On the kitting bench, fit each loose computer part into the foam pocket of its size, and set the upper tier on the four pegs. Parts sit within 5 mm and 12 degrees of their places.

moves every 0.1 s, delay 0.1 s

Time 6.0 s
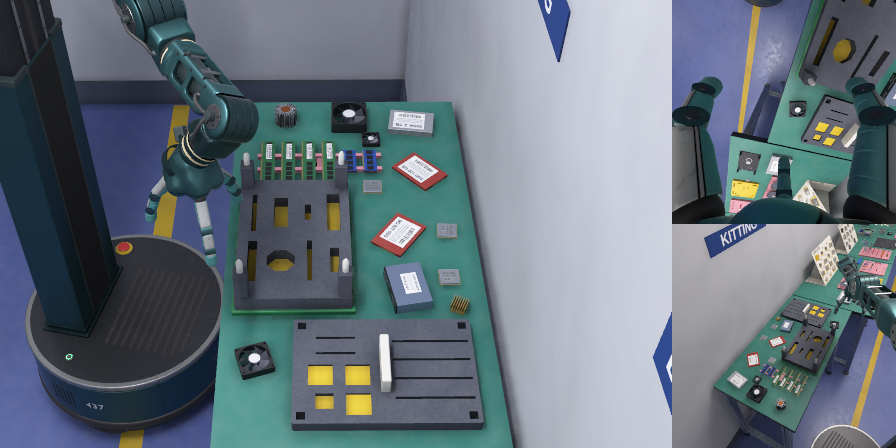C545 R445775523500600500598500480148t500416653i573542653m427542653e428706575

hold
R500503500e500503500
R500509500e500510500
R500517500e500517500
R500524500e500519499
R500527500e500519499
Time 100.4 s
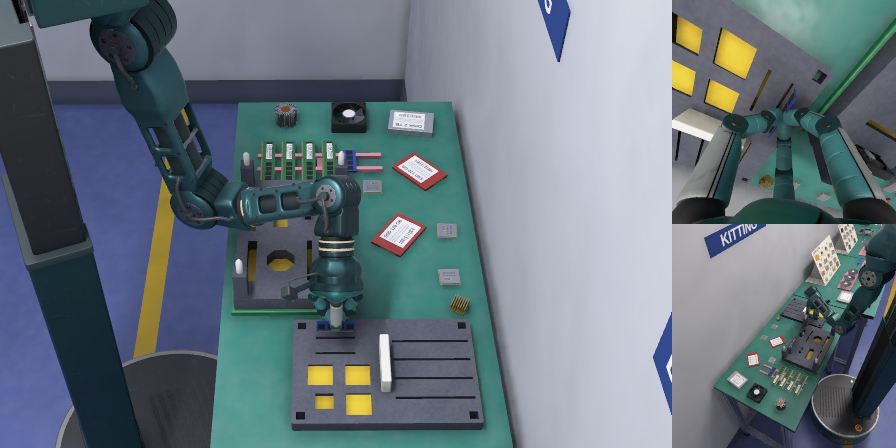C545 R502822510500600497499503600000t500490652i506503651m494503652e442785549

R499505498
R499505499
R500505499
R500505499
R500505500
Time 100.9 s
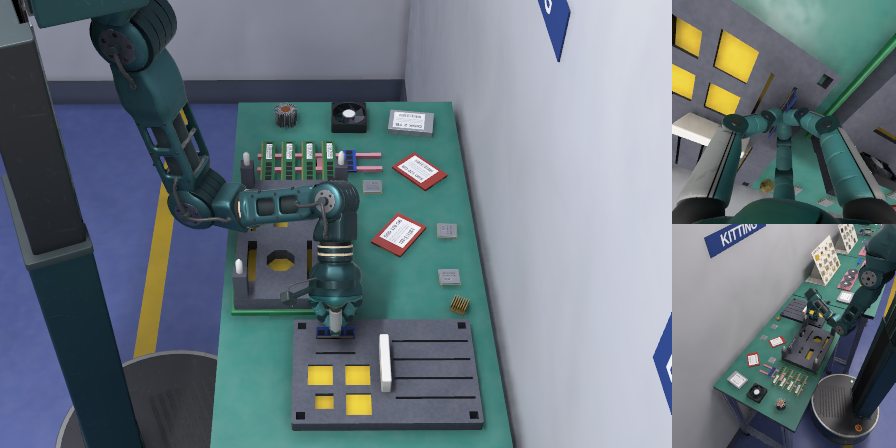C545 R502824509501600497498503600000t500490652i506503651m494503652e441785549

R500504501
R500503501
R500503501
R500503500
R500503500
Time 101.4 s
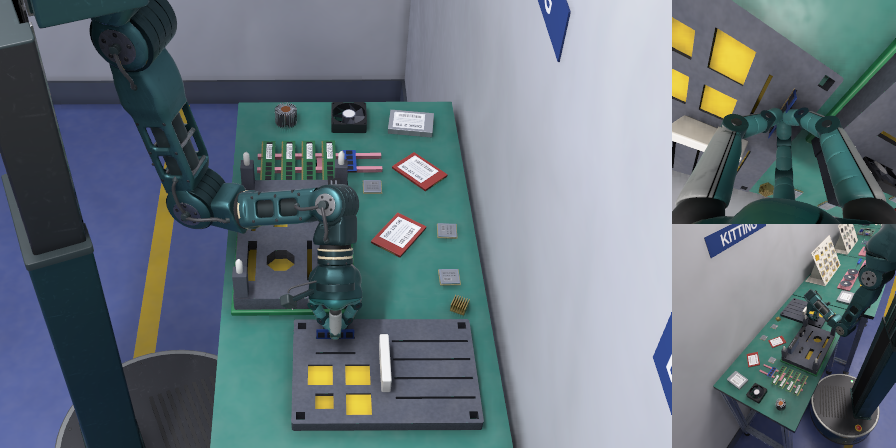C545 R502826509501600497499503600000t500490652i506503651m494503652e440785549

R500502499
hold
R500500498
hold
R500501499
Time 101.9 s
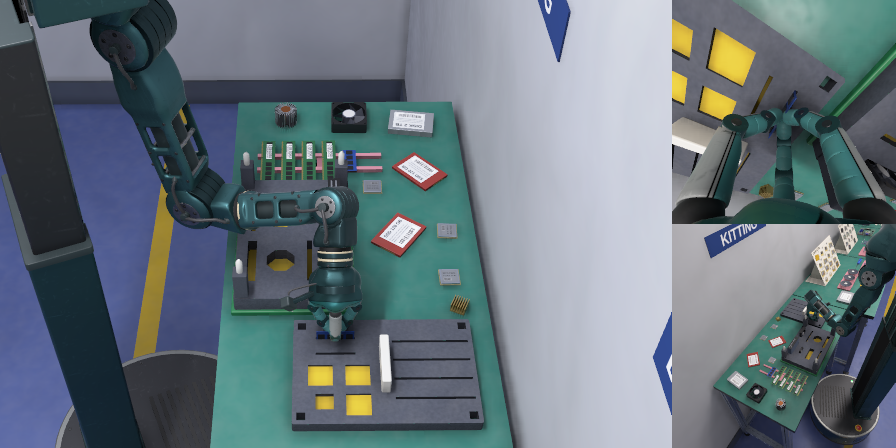C545 R502827509501600497499503600000t500490652i506503651m494503652e440785549

R500502500
R500504501
R500504501
hold
R500501500
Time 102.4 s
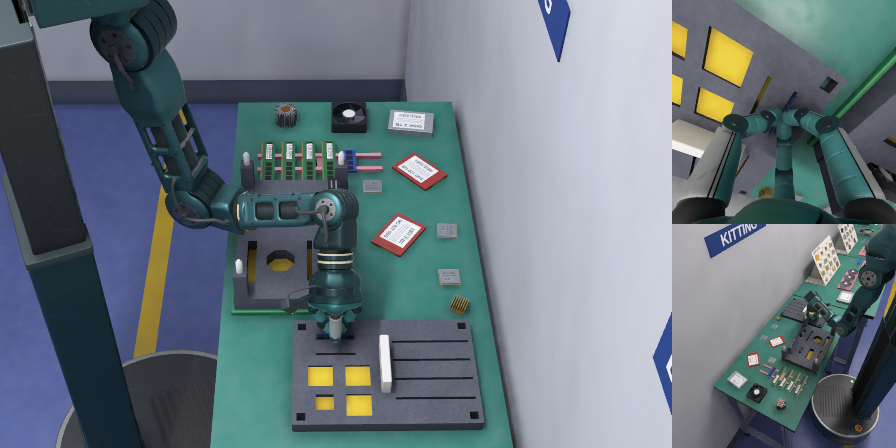C545 R502828509501600497499503600000t500490652i506503651m494503652e440785549

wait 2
Rt500506497i493496496m508495496
Rt500501499i498499499m502499499
Rt500499500i501500500m499500500
Rt500499500i501501500m499501500
Rt500498500i502501500m498501500
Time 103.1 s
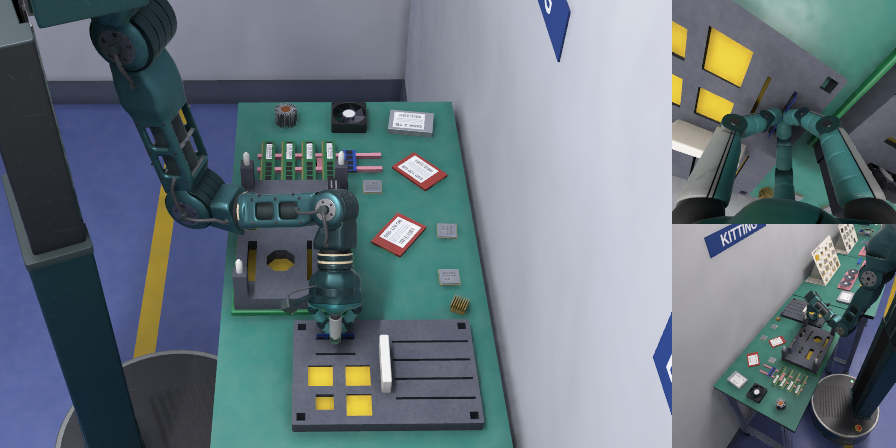C545 R502828509501600497499503600003t500488653i508504652m493504652e440785549

Rt500498500i502501500m498501500
Rt500493500i506504500m492505500
Rt500493499i507504500m491505500
Rt500495500i507504501
Rt500499500
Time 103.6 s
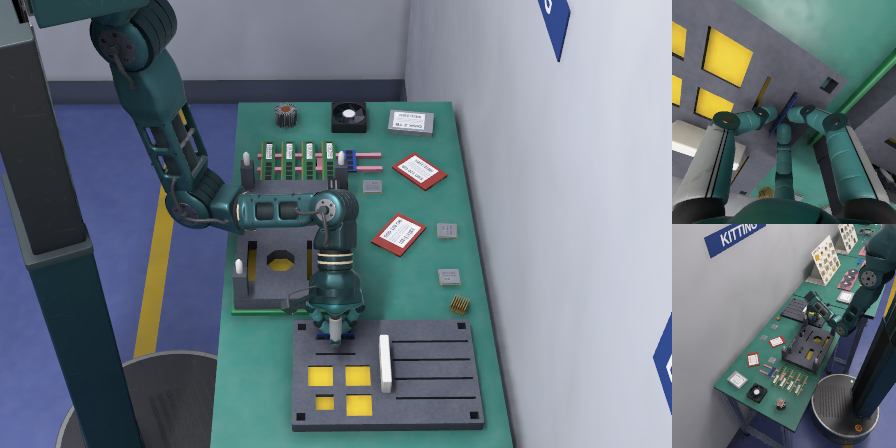C545 R502829509501600497499503600018t500481652i513508652m486508652e440785549

R500499500
R500497500i502501501
R500488500500499501500t500496500i505503500m496502500
R501468501t500490500i509505500m492505500
R501452504500496500500t500490500i509505500m491505500
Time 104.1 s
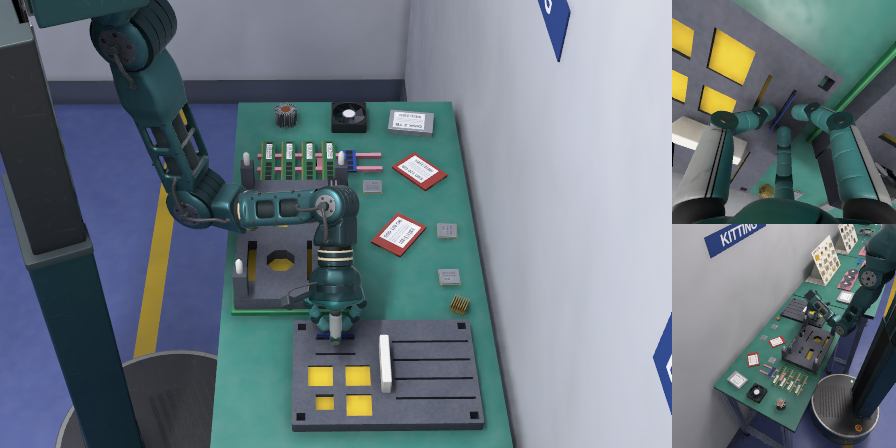C545 R502822509500600497498503600029t500477652i520511652m480511652e442785549

R501448512500490501500
R501452522500485502500
R501461535501483502500
R502471545501482501500
R503482551500481500500
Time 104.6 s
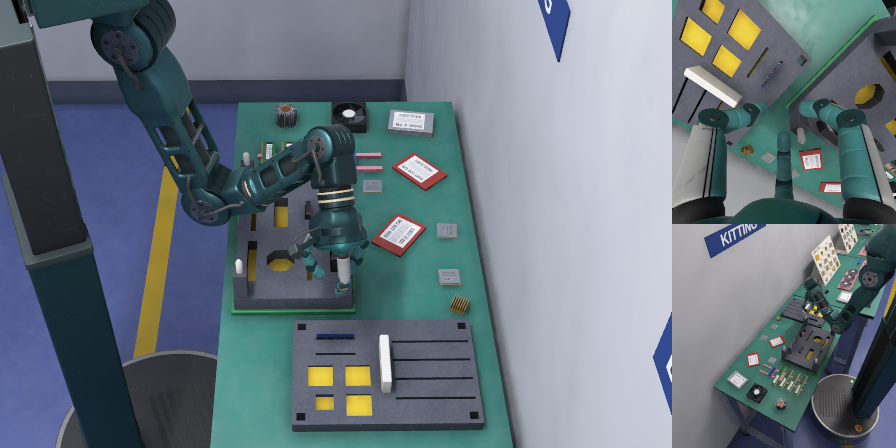C545 R502799523500600496472503596043t500470652i526515653m474515652e447784551

R502491554499481499500
R502496556499481498500
R502499556500481499500
R502500556500482499500
R503501557501482500500
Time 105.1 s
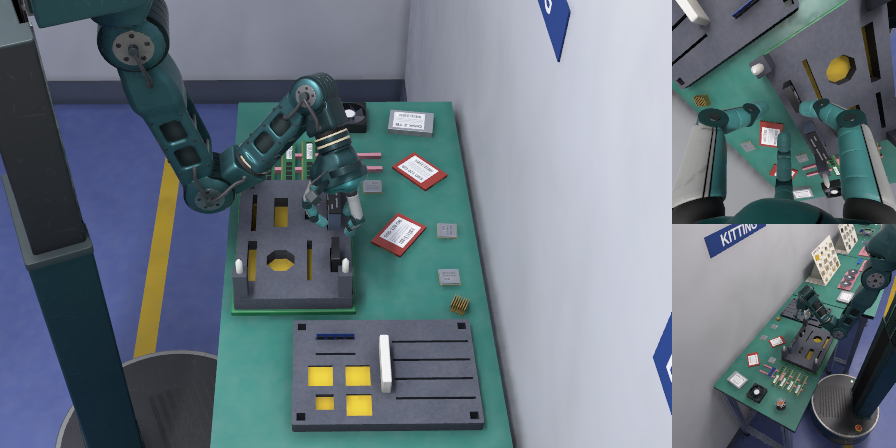C545 R504796553504600494441507580044t500470652i526515653m474515652e444784560

R503501557502482500500
R503501556502482501500
R503501557502482502500
R503501557502483503500
R503501557502484504500
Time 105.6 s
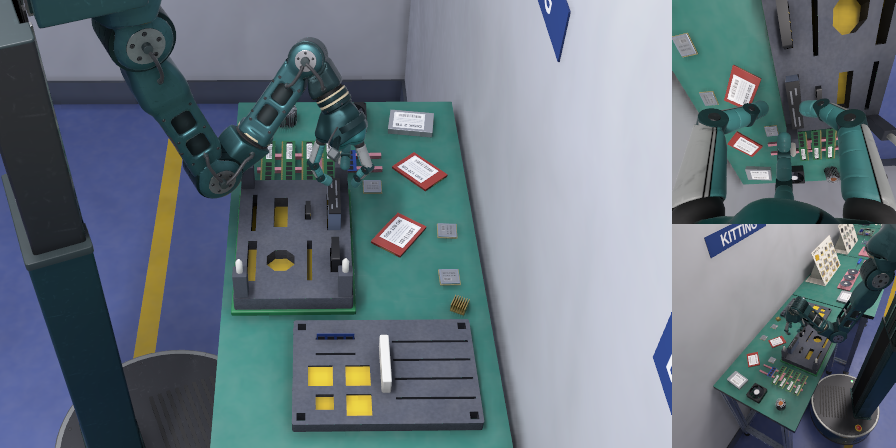C545 R505796584503600497418504557044t500470652i526515653m474515652e447783569

R503502557502484505500
R503505557502484505500
R503509555502484505500
R503515554502484503500
R503522551502483501500
